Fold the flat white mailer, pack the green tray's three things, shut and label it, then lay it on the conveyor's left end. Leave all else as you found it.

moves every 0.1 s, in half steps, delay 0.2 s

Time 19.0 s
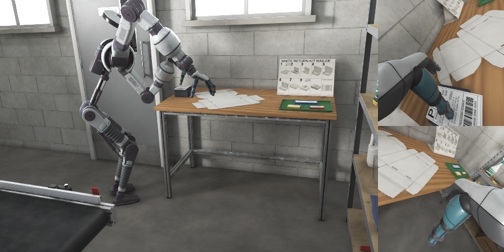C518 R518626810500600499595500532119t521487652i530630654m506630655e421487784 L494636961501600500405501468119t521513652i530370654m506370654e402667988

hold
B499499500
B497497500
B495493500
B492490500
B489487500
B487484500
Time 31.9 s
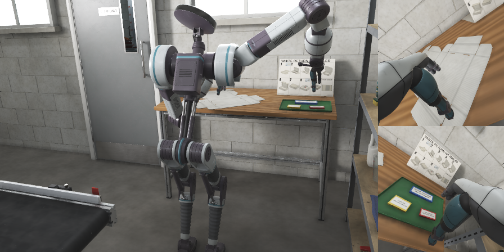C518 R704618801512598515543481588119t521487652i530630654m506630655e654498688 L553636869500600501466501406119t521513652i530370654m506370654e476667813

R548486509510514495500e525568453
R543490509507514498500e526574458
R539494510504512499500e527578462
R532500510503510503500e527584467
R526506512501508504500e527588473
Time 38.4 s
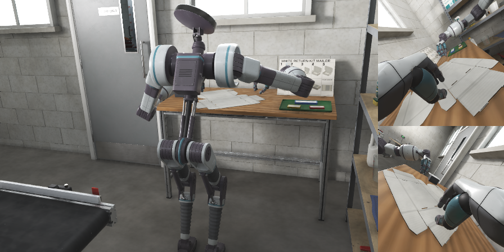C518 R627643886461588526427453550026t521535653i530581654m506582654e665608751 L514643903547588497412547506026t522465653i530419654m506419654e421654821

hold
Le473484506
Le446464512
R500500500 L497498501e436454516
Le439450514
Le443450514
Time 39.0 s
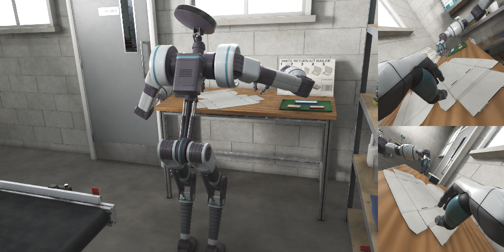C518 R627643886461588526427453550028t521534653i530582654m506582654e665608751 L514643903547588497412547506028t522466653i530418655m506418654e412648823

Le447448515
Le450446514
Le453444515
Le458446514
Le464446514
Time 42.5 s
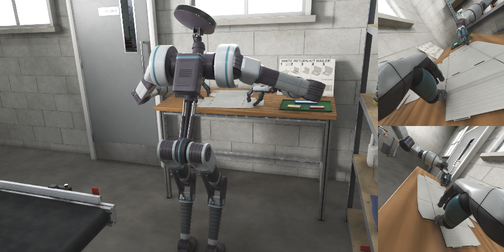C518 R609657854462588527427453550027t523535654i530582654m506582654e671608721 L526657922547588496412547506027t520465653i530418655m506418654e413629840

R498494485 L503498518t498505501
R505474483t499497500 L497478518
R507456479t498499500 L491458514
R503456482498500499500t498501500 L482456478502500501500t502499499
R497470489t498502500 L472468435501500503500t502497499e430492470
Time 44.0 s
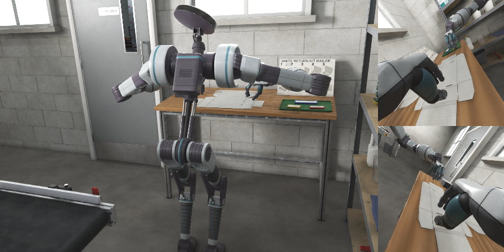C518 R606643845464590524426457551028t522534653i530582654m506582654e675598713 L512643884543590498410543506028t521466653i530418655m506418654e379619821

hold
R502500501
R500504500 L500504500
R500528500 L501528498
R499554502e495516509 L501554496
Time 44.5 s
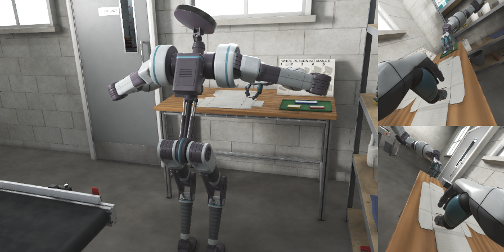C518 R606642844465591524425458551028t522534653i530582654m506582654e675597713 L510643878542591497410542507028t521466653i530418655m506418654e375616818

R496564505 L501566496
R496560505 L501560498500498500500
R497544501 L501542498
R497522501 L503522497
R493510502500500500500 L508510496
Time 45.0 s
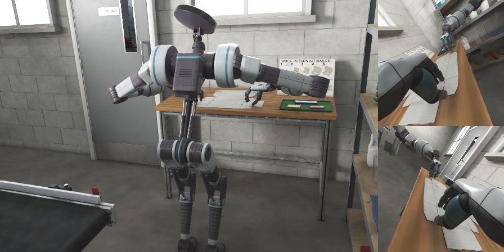C518 R605656845465591524425458551028t522534653i530582654m506582654e673603715 L510656877543590497410543506028t521466653i530418655m506418654e376622815

R486508504 L514510496
R485508508t500498500 L516508497t501503501
R487506507 L514508496t501504501e505500506
R488508505t500498500 L511510497
L509510499
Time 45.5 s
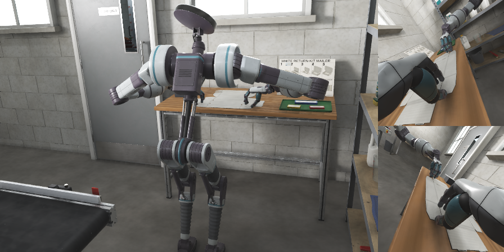C518 R604657846466591524425458551027t521534653i530582654m506582654e673604716 L512657877542591497410542506027t521465653i530418655m506418654e377623816

Rt501501500
Rt502502500 Lt503500501
R494508505 L507510498500500500500
R492496506495500494500t502503500 L511496497500500508500
R487482508490498486500 L518482497501502517500
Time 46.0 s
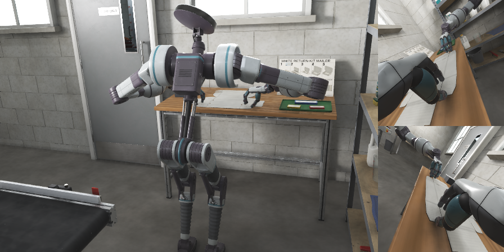C518 R603657846466591523425459551030t520531653i530582654m506582654e673604716 L513657876541591497409541506030t520468653i530418655m506418654e377622817

R480470510484498478500t503505500 L521470498502502526500t503497499
R476466511481500473500e506464554 L525464495502500532500t503494499
R473466513480500471500t503508500 L528466492501500536500t503492498
R471468514480500471500t503510499 L532470491501500536500t503490498
R468474515478502470500t503511499 L537472490503500537500t503489498
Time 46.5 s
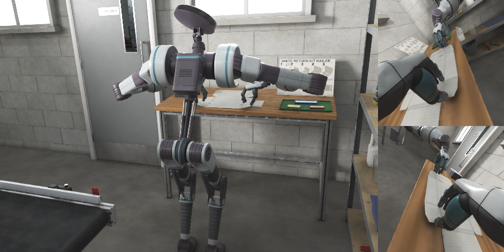C518 R600652847481597513419477554034t521528654i530582654m506582654e674598725 L516652876523597498403523508035t521473654i530418655m506418654e382617826

R464476516479502468500t503512498 L539476489503498537500t503488498
R461480517480500469500t503512498 L543480488503498537500t503487498
R459486518480500471500t503513497 L546486487504500535500t503486497
R456490520481500475500t503513497e470482595 L546490487503500530500t503485497
R457492518486500479500t503513497e472482581 L544492487502500526500t503485497
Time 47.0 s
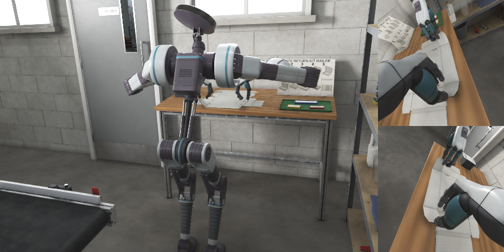C518 R593645850510599493418512556032t521530654i530582654m506582654e671593747 L523645874488599501401488507034t521472654i530418655m506418654e401613843

R469486511t503513497 L530486491t503485497
R488478505501500503500t502512497 L512478495499500496500t502486497
R513478493512500516500t501509498 L486478504498500479500t501490498
R532484485519502527500t499497501 L466484508498498468500t498504501
R540490479521502532500t498492502 L457490510497498463500t498509502
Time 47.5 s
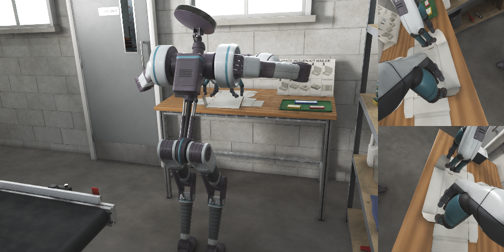C518 R586640853522596485420527554019t524543651i530582654m506583654e667589760 L530640872473596502404473507018t524456651i530418655m506418654e413610851

R542494480521500532500t498491502 L454494513497500463500t498510502
R543504482520500531500t498494501 L455504515497500463500
R543514484520500531500 L456514513497500461500t499503501e414504433
R541520483521500532500 L456520513495500461500
R540522481521500532500 L457522512497500463500
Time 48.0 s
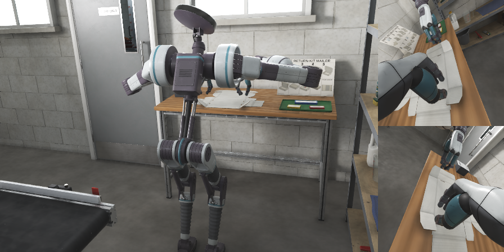C518 R595638849497600502417497556027t522535653i530582654m506583654e673592739 L521638874503600500400503507027t522465653i530418655m506418654e394613838

R537524482518500529500e504512426 L461524511496498465500
R533522487518502524500e501508444 L465520510497498470500
R521512494510502516500 L479514508499500483500
R507506498 L492506504500500494500
R502502501
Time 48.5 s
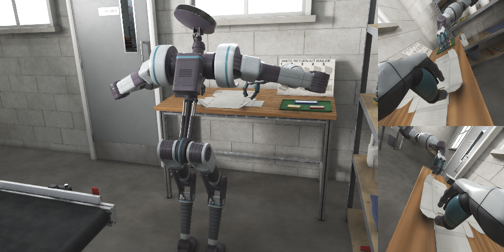C518 R603643846471594520422465553028t521534653i530582654m506582654e675596718 L512643877535594498407535507028t521466653i530418655m506418654e377615821

hold
R500504500502500501500 L500506500
R503528499508498509500 L496528499499500489500
R503550499512498516500 L495550496498498480500
R489542503511500518500 L507542492498498479500
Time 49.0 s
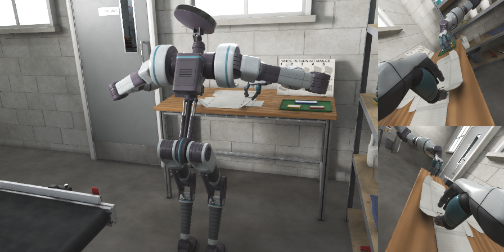C518 R604644846469593521424462552028t521534653i530582654m506582654e675596716 L511644877538593498408538507028t521466653i530418655m506418654e376616820

R472514508512500516500 L524514489498500480500
R456484513510500516500 L543484484499500483500e516526497
R444466518508502513500 L555466479498498485500e518518508
R434464523503508503500e501494523 L565464479500492494500e517502520
R429476526497516497500e508476534 L573476475501484504500e518490531
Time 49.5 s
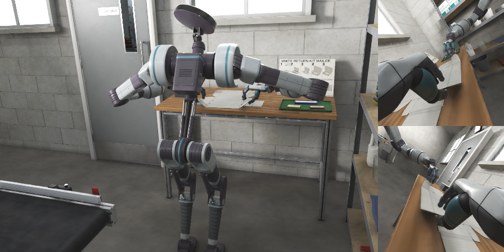C518 R598649847455584530430446547028t521534653i530582654m506583654e672606715 L517649874554584496416554506028t521466653i530418655m506418654e377625814

R438490525494520492500 L565490480501480511500e515478534
R450506518493522489500 L551506485500478513500e512472535
R457510516492522491500 L542512486500478513500e514480529
R465516512492520493500 L533516487499480510500e517498518
R474518511494518494500t501501500 L528518492500482508500
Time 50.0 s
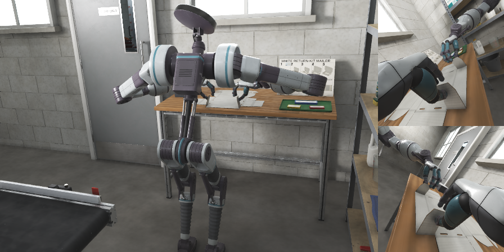C518 R582645854462586534436450558029t521533653i530582654m506583654e674600724 L534645870550586504414550493029t521467654i530418655m506418654e382622822

R478520510495518494500 L523522493500482508500t501499499
R478524510495518494500t501501500e486546512 L525524495500482506500
R478530510497518495500e478572504 L525530495499480504500
R482528509499518497500e479564500 L521528494499482502500
R492510504e490530499 L509512497
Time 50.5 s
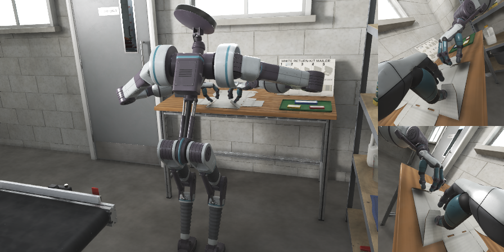C518 R574651857474591534445458572028t521534653i530582654m506583654e671604731 L542651868541590511413543476028t521466653i530418655m506418654e390629824

R503488499502500501500 L496488499502500501500
R511462493502492501500 L485462502502508501500t500500501
R521448488501486498500 L475448505500514500500
R536450486499482497500 L465448510500518500500t500501501
R547458483498480499500 L453458515500520500500
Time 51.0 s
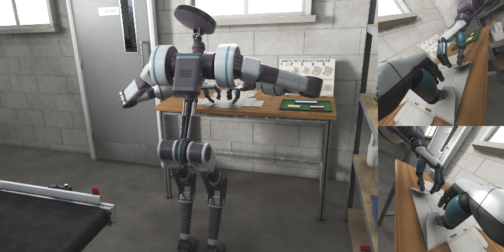C518 R574650857475590535448457574028t522534653i530582654m506583654e672604731 L542650867540591513413542473028t522466653i530418655m506418654e390629824

R556468482499478502500e509478463 L444468518498522499500
R563474480499478502500e504500459 L438474525498522499500
R572472485499478502500 L435470534498522499500
R577474503499478502500 L443474549498522499500
R568490542497484501500 L474490578498516499500
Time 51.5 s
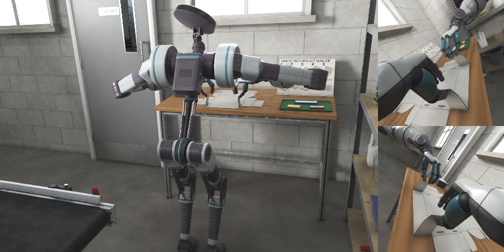C518 R586639852470591530435458563028t522534653i530582654m506583654e675593723 L529639871542591506410542490028t522466654i530418655m506418654e379613825

R562508578498492499500 L502508601497508501500e553524538
R558518596498496499500 L516518610499506502500e567524546
R559518594500496500500 L516518610500506500500e571522547
R558516589500496500500 L515516605500504500500
R556514589501496498500e474518584 L513512605502504501500
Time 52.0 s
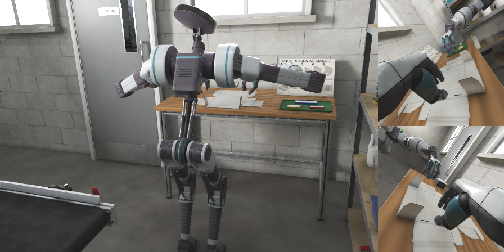C518 R604637865466591526428458555028t522534653i530582654m506583654e673598732 L523637892543590500410543501028t522466654i530418655m506418654e387615831

R555514593501496498500e470512589 L515514607502504501500
R555514591e466510588 L515516605501504503500
R550516581501498498500e467506580 L513516592501502503500
R539508563 L511508571502502501500
R520506531 L506506535
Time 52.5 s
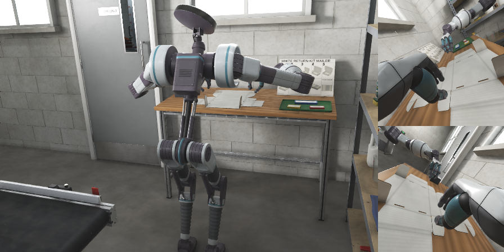C518 R619641890464590524426457552028t522534653i530582654m506583654e665604756 L527641921543590496410543505028t522466654i530418655m506418654e409619845

L501498511
hold
hold
R499528502 L498530499
R497556503 L497558501
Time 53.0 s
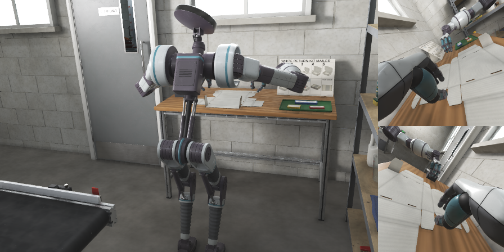C518 R624642898465591524425457551028t522534653i530582654m506583654e661604764 L528642931543590496410543507028t522466654i530418655m506418654e418618849

R496568505500498500500 L497568501500498500500
R498556506e487520508 L497558501e501516490
R496540501 L501540498
R496520501 L503520497
R491510501 L508508496
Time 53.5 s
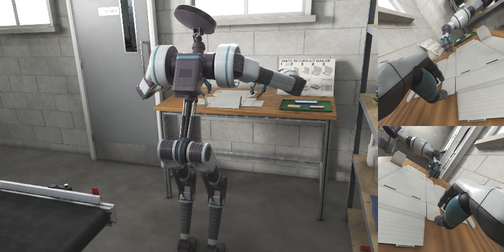C518 R624655899465591524425458550028t522534653i530582654m506583654e658609766 L528655931542591497410543506028t522466654i530418655m506418654e418623847

R488506505 L512506495
R486506506t500499500 L516506497t500501500
R488504505t500498500 L513506498
R491506503t500499500 L511506497
hold
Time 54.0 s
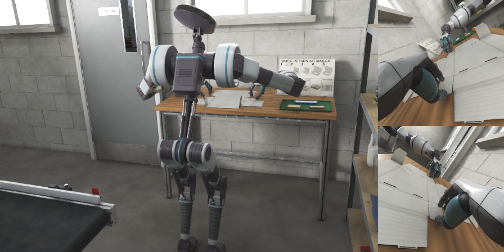C518 R622657900465591524425458551028t521534653i530582654m506583654e657610766 L530657930542591497410542506028t521466653i530418655m506418654e420623847

R495508503499500502500 Lt501497499
Rt501502500
R495506503498500499500 L506506500500500500500t501496499
R490494505494500492500t502503500 L511494499501500511500t502495499
R485480508488500484500 L517480499502500521500
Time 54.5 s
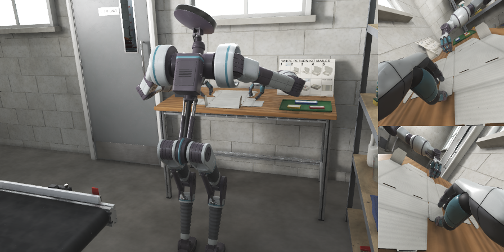C518 R621657900466591523425459551030t520532653i530582654m506583654e657610767 L530657930542591498409542506031t520469653i530418655m506418654e420623847

R480468510482500476500 L522468496501500530500t502494499
R476464511480498471500t502507499e500432542 L525464493502500534500t502492499
R471466514480498471500t503508499e493432548 L530466491501500536500
R468470515480500471500t503509498 L534470492501500536500t503490499
R464476516480500471500t503511498 L537476490503500537500
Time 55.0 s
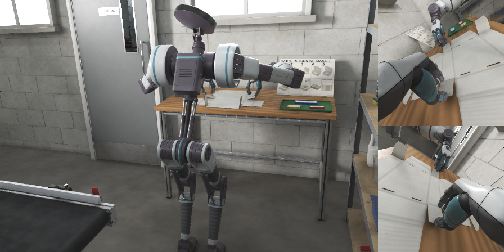C518 R618651901485598510418482555033t520529654i530582654m506583654e658599773 L534651929518598499402518506032t520470653i530418655m506418654e423614853

R461478517480500471500t503512498 L541478490503500537500t503489499
R459484517478500470500t504513498 L543484488503500537500t503488499e566448531
R457488518480500471500t504514498 L543488488502500534500t504488498
R454492519483500474500 L546492487501500530500t504487498
R457494518487502481500t505514497e460468548 L544494487501500523500
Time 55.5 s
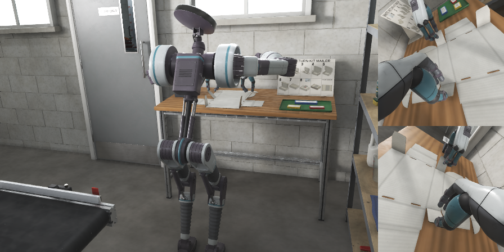C518 R610645904514599491418517555032t520530654i530582654m506583654e651585788 L542644927483599501402483506031t520470654i530418655m506418654e437600862

R471486512t504514497 L530486491t504488497
R491480503503500505500t504513497 L509478499499500496500t504488497
R515482492512500516500 L484482505498498479500
R534484485519500527500t500498500 L465484510499498468500t499504501
R541490482521500532500t498492502 L455490509499500464500t498509502
